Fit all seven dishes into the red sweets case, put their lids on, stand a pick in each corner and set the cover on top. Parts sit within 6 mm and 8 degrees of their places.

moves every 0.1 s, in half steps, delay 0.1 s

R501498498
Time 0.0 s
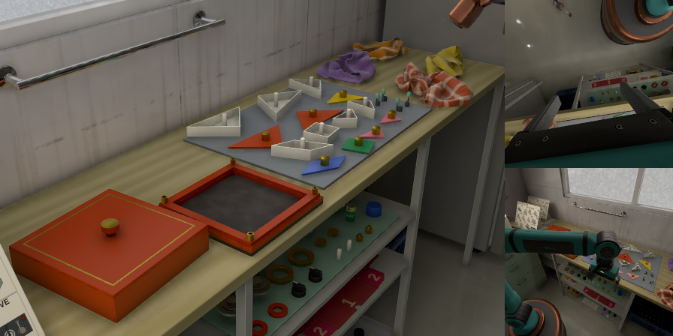C528 R647622590500600500442500418110

B501496500
B504484500
R501498498 B507469500
B510456500
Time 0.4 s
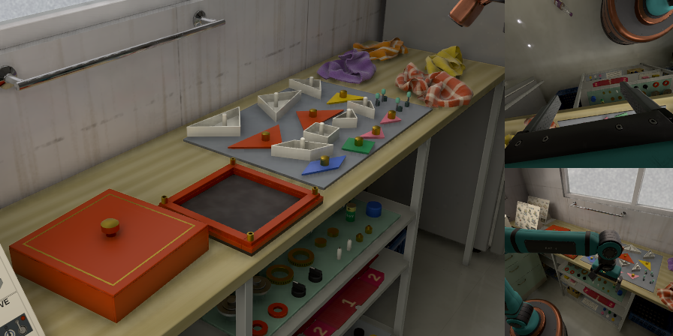C528 R649622596500600500442500418110

B512449500
B513446500
B512449500
B510457500
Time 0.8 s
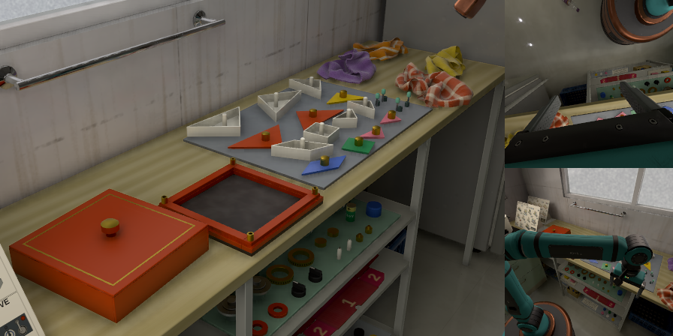C528 R658622618500600499442500418110

B507469500
B504483500
hold
hold
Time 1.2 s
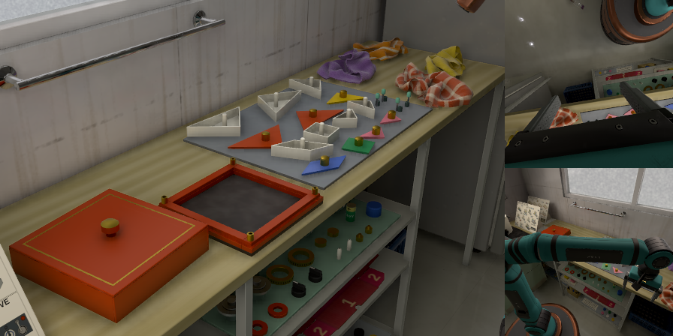C528 R662622626500600500442500418110

R501498498
hold
hold
hold
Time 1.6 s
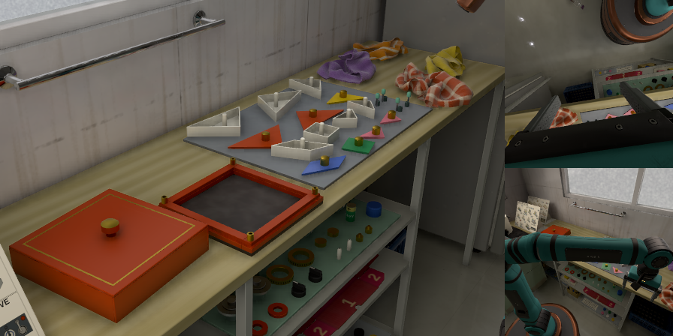C528 R662622626500600500442500418110

hold
R499498497
R496498500500498500500
R485500503500494500500
R465502511500486500500
R440506520500476500500
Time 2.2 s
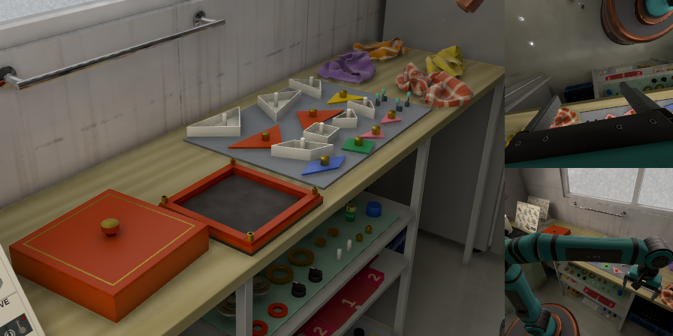C528 R660622627500600500444500417110

R412510530500466500500
R392512538500458500460
R380516543500454500460
R375516545502452501460
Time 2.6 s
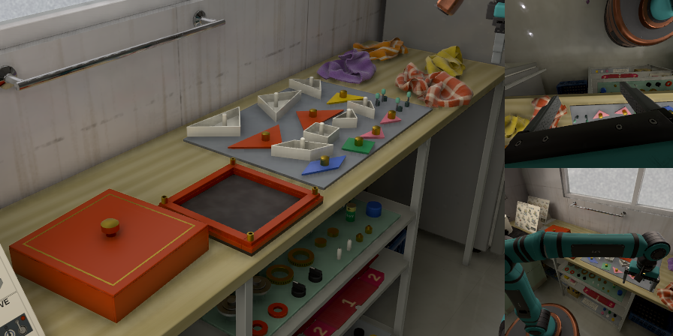C528 R646624632501600499460500408089

R372520546501450503460
R369522547501450503468
R369526547499450502500
R369528547500450500500
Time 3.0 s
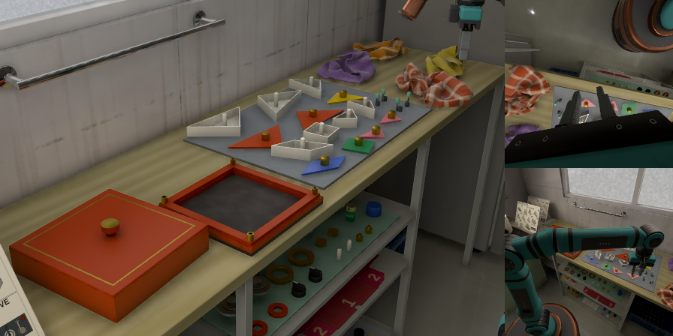C528 R626628640501600500487500401028

R372528546500450500500
R372530546501450503500
R372532546501450503500
R372534546501450503500
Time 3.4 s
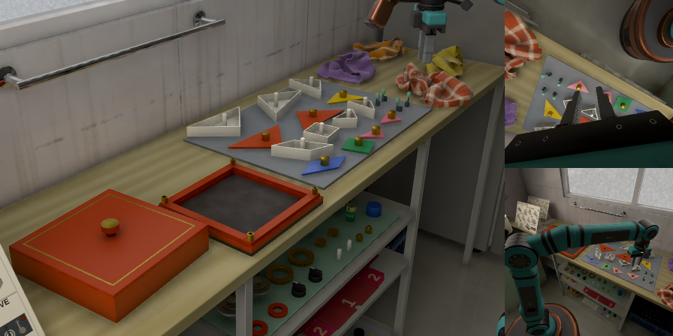C528 R605633647501600500515499401028

R370534545500452500500
R370534545500452500500
R372534546500450500500
R371534548501450503500
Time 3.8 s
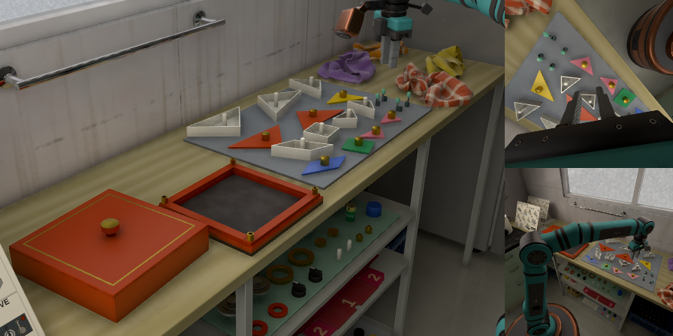C528 R584639655501600500541499409028

R372532546501450503500
R372532546501450503500
R372530546500450500500
R371530548500450500500
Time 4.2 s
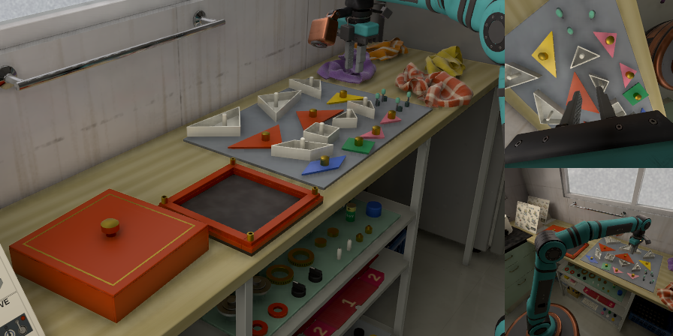C528 R563644662500600500565500424028

R369528547500452500500
R372526546502452501500
R372524546502450501500
R373522544501452503500
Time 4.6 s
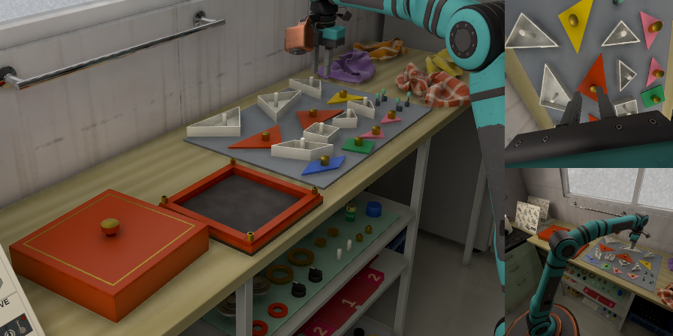C528 R543649670501600500583499444028

R380520543499454502500
R395516537500460500500
R423512527500470500500
R446508517502480501500
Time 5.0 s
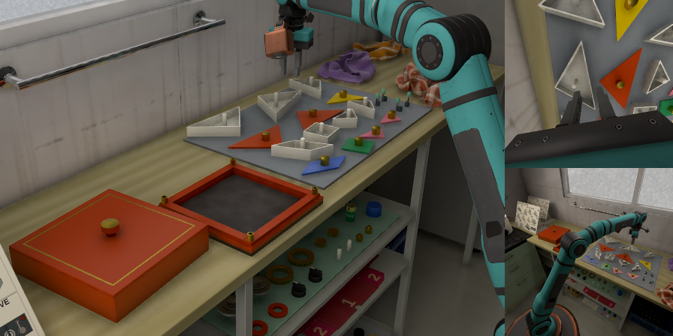C528 R524653677501600500594499467028

R471504507502488501500
R487502502
R496502498
hold
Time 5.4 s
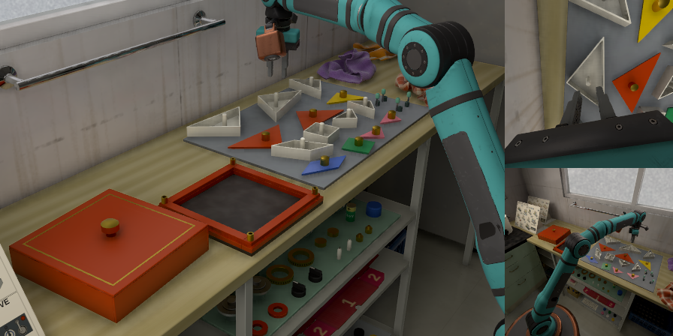C528 R519654679500600500596500473028

R501500498
R501498498
hold
hold
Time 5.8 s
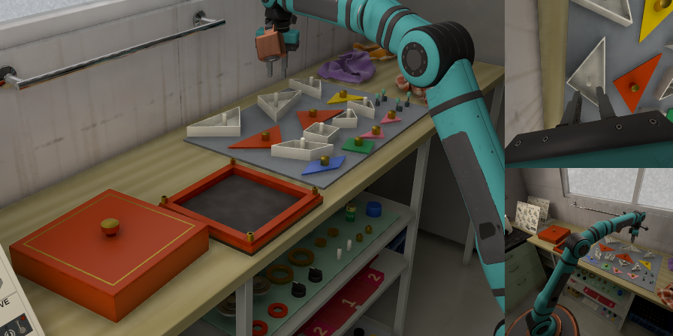C528 R519654679500600500596500473028

R502498496
R502506496
R503516495
R503532495
R502546496
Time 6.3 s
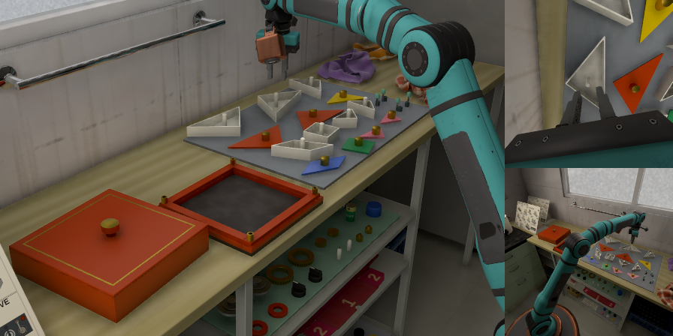C528 R519657679500600500596500473028

R502554496
R499556497
R499546497
R499534497
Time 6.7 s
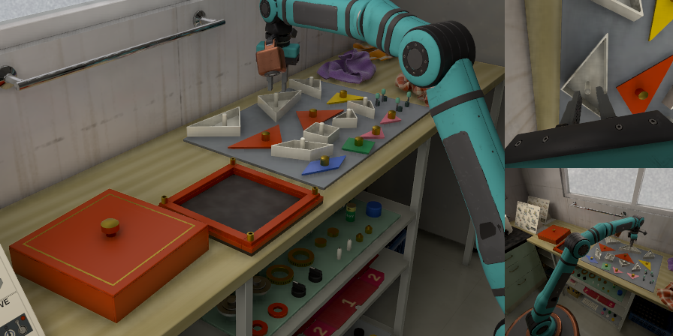C528 R519666678500600500596500473028

R502522496
R502512496
R501504498
R501500498500500500472
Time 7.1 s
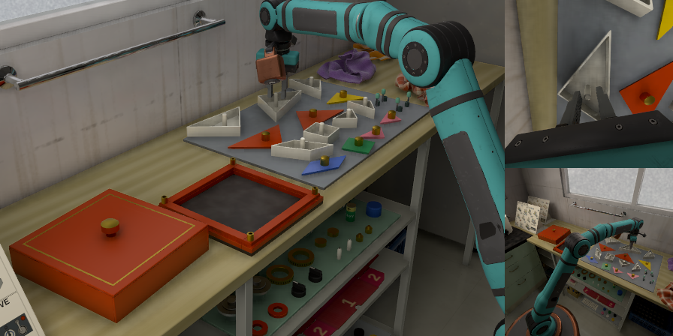C528 R519669678500600500596500473028

hold
hold
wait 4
R499490497
R500480496
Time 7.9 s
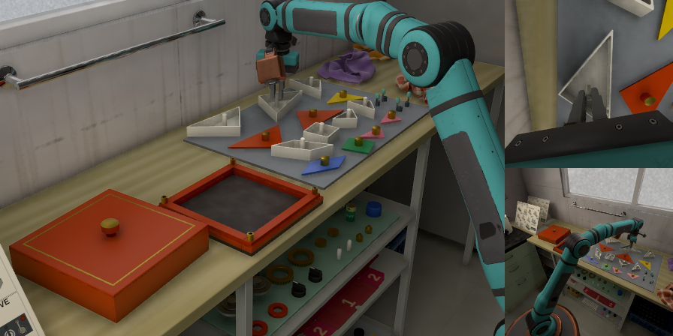C528 R519670678500600500596500473011

R497462492500502500500
R496446482500506500500
R490436459500514500500
R486432432500524500500
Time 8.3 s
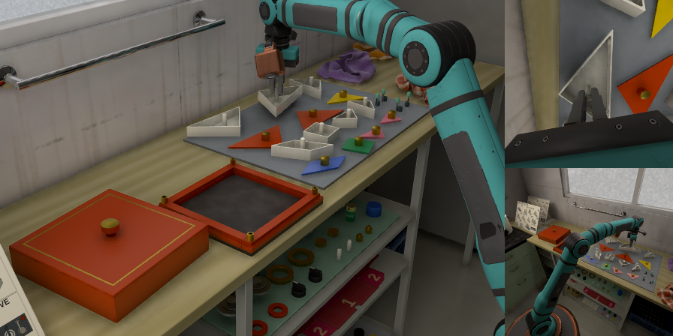C528 R518663676500600500596500470011

R479436403500534500500
R473444380500540500500
R470462367500544500500
R469476362500546500500
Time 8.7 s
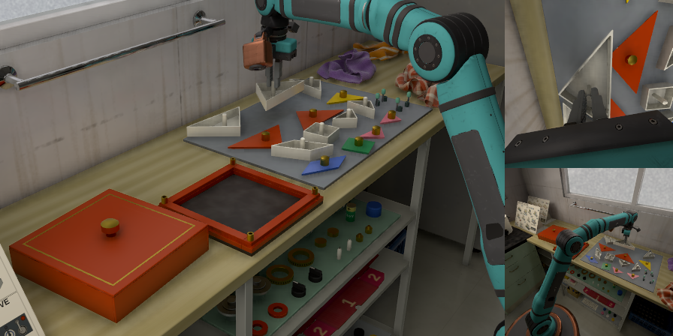C528 R515655659501600500587500452011

R469488362500548500500
R469492362499548502500
R468494359499548502500
R468496359499548502500
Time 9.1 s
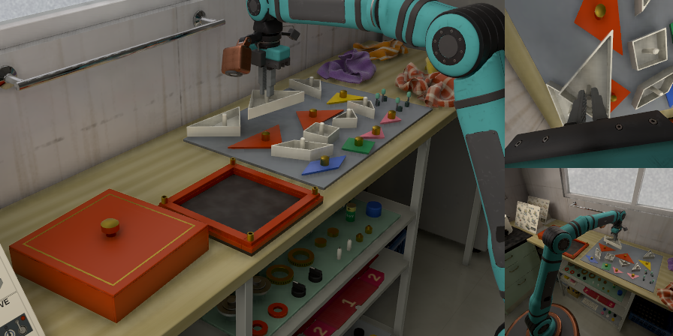C528 R510654637501600500571500430011

R468496359500548500500
R468496359500548500500
R470496360500548500500
R470496360499548502500
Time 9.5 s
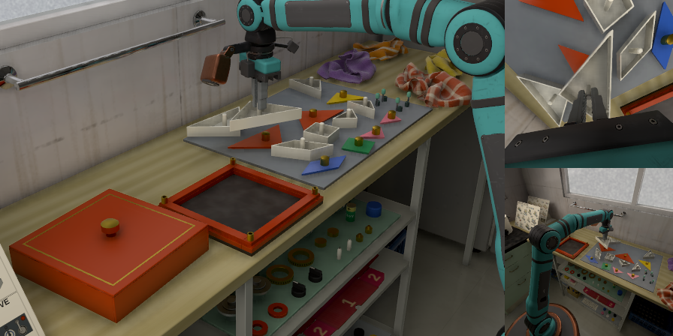C528 R505654618501600500553500415011

R470496360499548502500
R470496360499548502500
R467496361500548500500
R467496361500548500500
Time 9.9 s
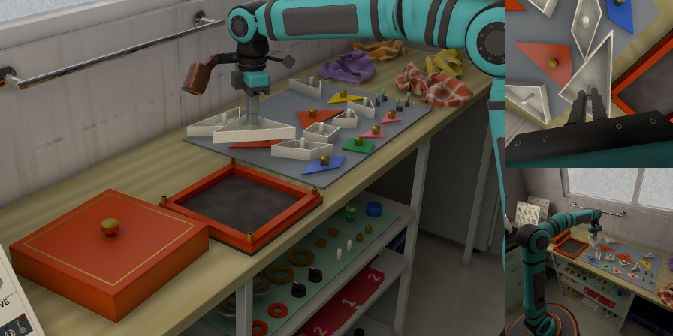C528 R500654593500600500525500403011

R469496362499548502500
R470496360499548502500
R470496360499548502500
R470496360498548499500
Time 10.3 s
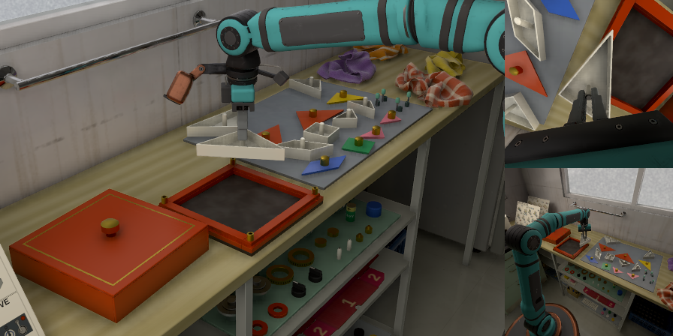C528 R495653570500600500498500400011

R469496362498548499500
R471496363499548502500
R471498365499548502500
R473502371499544502500
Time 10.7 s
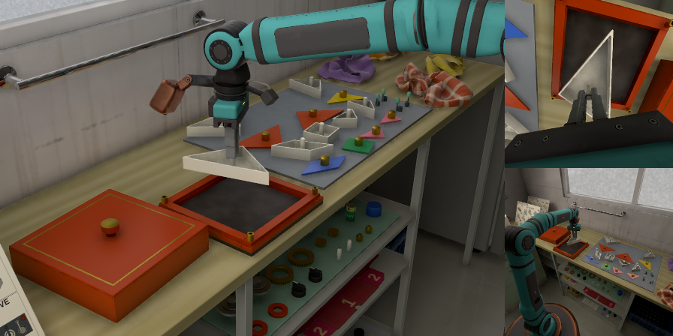C528 R490653548500600500471500404011

R474508389500538500500
R480514413500530500500
R489520444499520502500
R496522469
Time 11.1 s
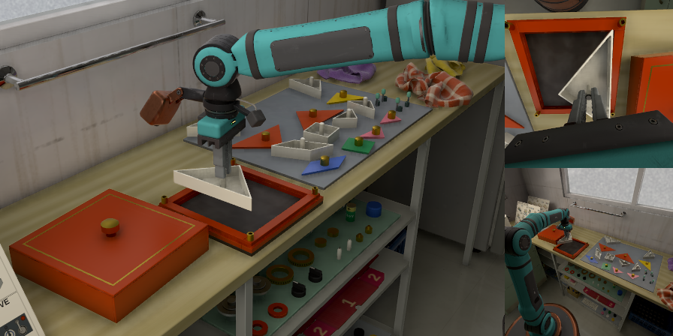C528 R486656533500600500454501411011

R500520487
R503514495500502500500
R501510498
R502506501
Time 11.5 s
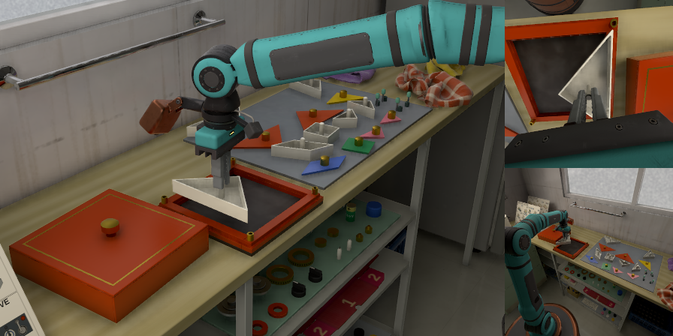C528 R486659531500600500452500412011

R502504501
hold
hold
R503498499
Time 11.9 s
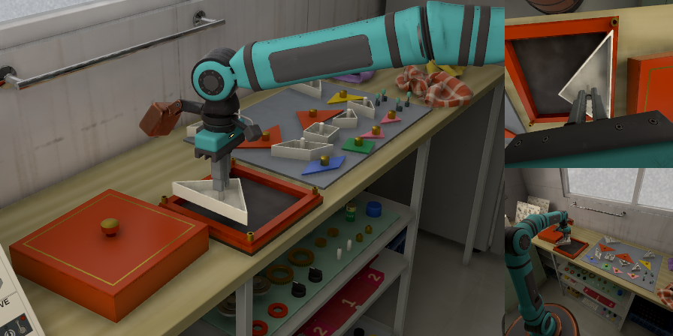C528 R486660531500600500452500412011

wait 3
R503492499498500499500
R503488499497500496500
R504486500495500493500
R504488500491500486500
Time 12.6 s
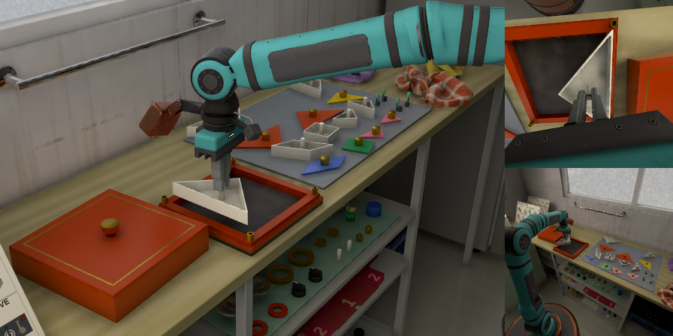C528 R486659531502600499452500412011

R504492500491500486500
R503496499493500487500
hold
hold
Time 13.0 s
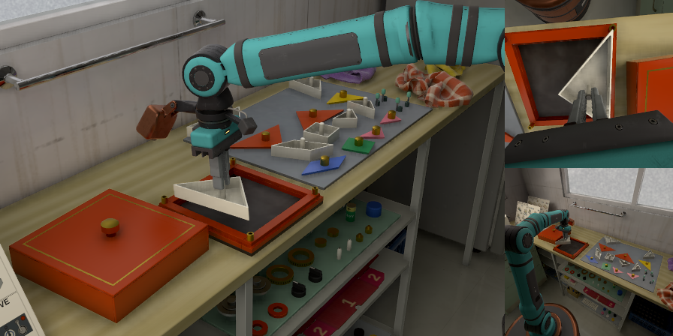C528 R486659531509599495452500412011

R502496501
R502500501
R502502501
hold
R502500501
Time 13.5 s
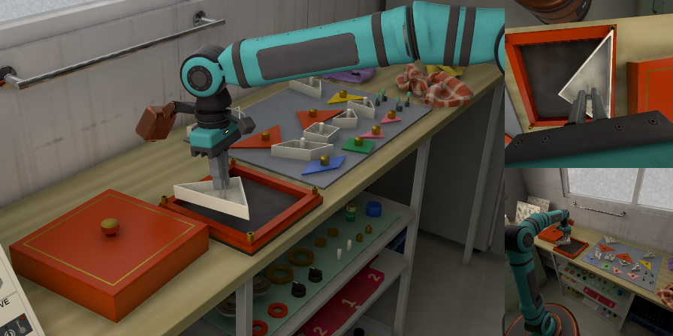C528 R486659531509599495452500412011

hold
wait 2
R503498499
R504500500
R504504502
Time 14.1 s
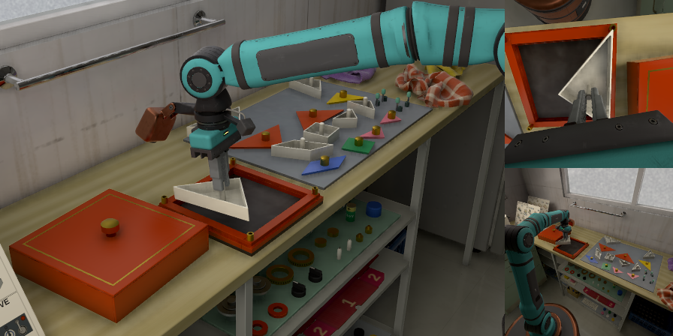C528 R486660531509599495452500412011

R502508501
R502510501
R502510501
R502510501
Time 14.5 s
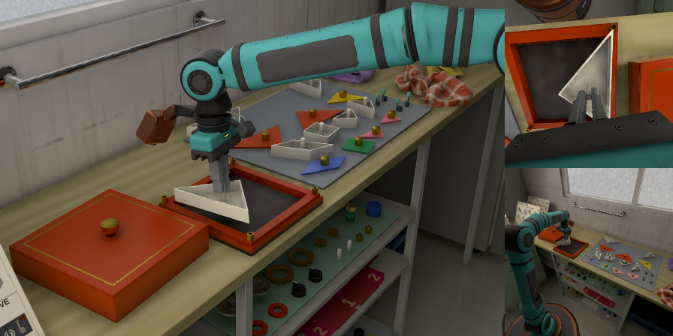C528 R486662531509599495452500412011

R503510499
R503512499
R503512499
R502512501
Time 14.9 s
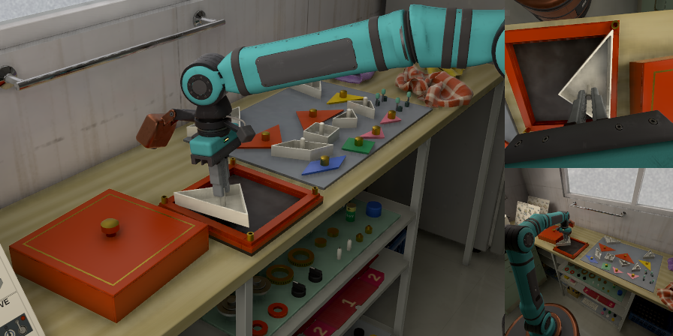C528 R486664531509599495452500412011

R502510501
R502510501
R502510501
R503510499
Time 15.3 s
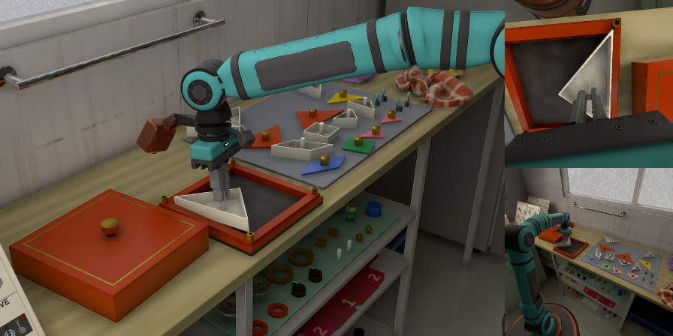C528 R486666531509599495452500412011

R503510499
R503510499
R502508501
R502508501500500500517
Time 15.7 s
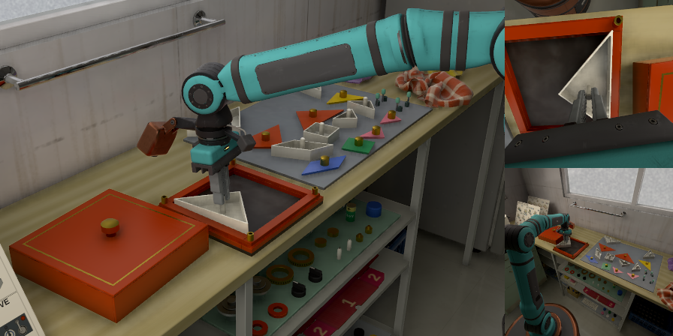C528 R486668531509599495452500412011

hold
hold
hold
hold
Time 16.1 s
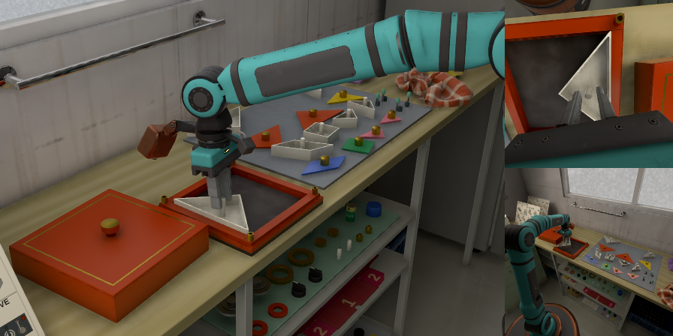C528 R486669531509599495452500412028

hold
R503496499
R503488499
R502480501
R502464501
R503454504500498500500
R503446508500496500500
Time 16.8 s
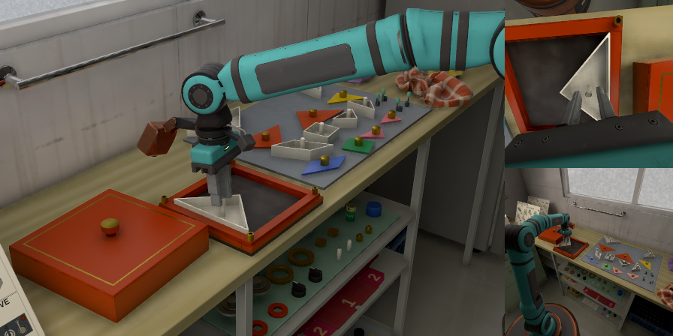C528 R486666531509599495452500412028

R503446520498490499500
R504456540498480499500
R502468560498468499500
R503482581499458497500
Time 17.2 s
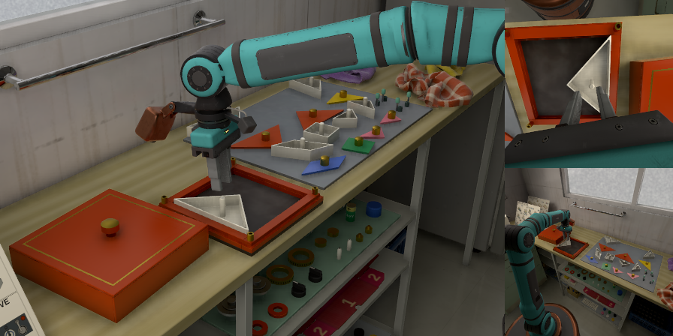C528 R486658535510599495458500409028

R503490594499452497500
R503494601499450497500
R502496603501448498500
R502496603501448498500
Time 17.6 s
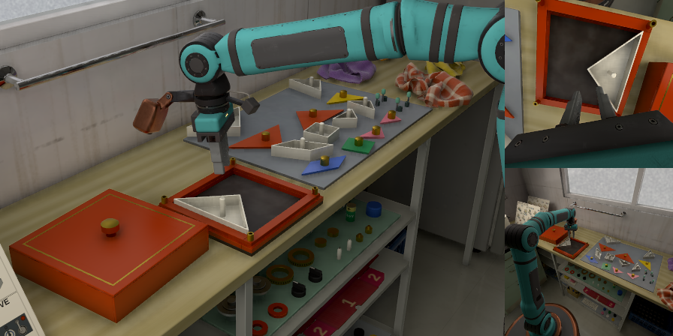C528 R486657550512599497483499401028

R504498604502448496500
R504496604502448496500
R503498606502448496500
R501498605501448498500
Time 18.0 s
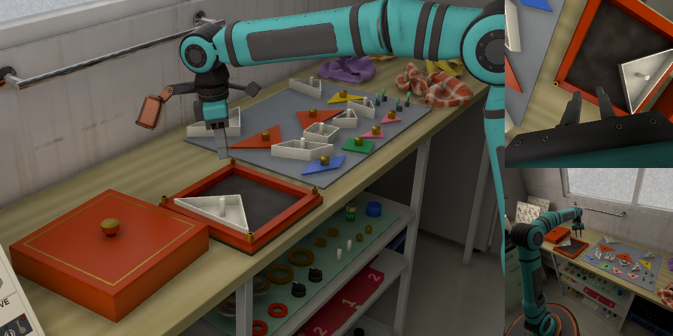C528 R486657566514599502513500401028

R501498605501448498500
R501498605502448496500
R501498605502446496500
R501498605502446496500
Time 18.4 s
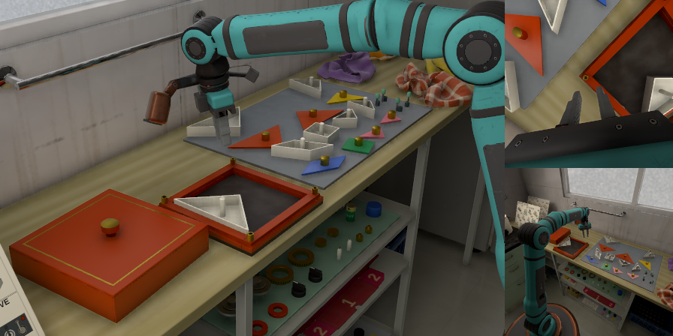C528 R486657583514599506541500409028

R500498604502448496500
R501496605504448497500
R500498604504448497500
R500496604503448499500
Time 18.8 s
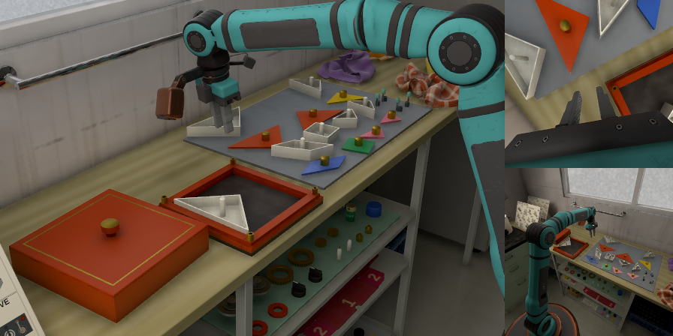C528 R485657600513599511566499425028

R500498604503448499500
R501498605503448499500
R500498604504448497500
R500498604504448497500
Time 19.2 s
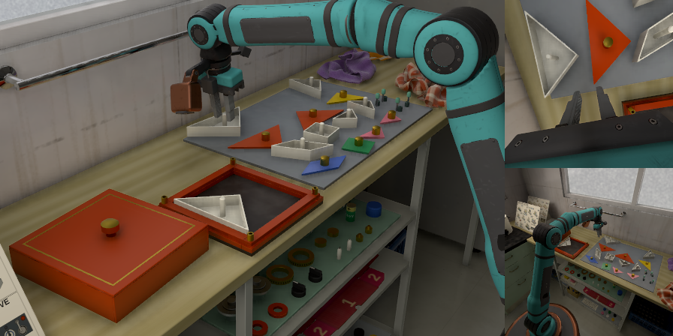C528 R485657617510598515585500447028

R499500601505448498500
R500506595504452500500
R499514583504456500500
R499520563503468499500
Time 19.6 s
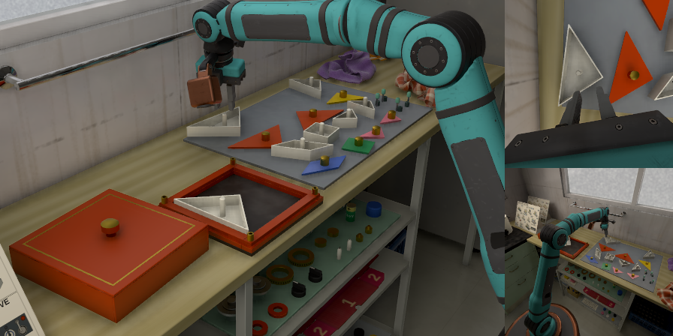C528 R484658633506598519596500473028

R498522542503478499500
R500520521
R502514510
R502508501500498500500
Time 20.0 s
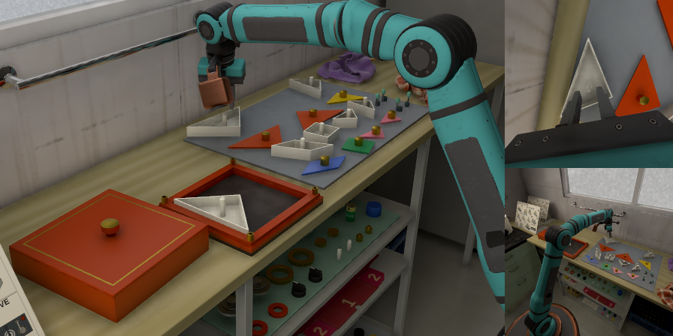C528 R484662640504598521599500485028

R501504498
R501502498
hold
hold
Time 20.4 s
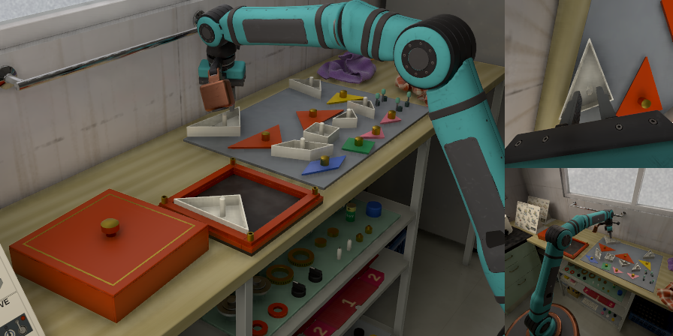C528 R484663640503598521599499486028

hold
hold
R501502498
R501510498
R501518498
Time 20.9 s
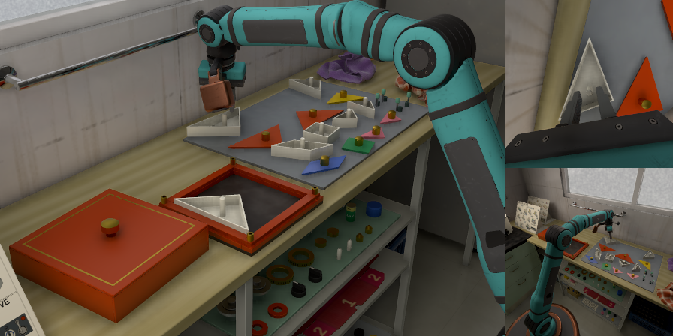C528 R484664640504598520599499486028

R501526498
R501526498
R501522498
R502514496
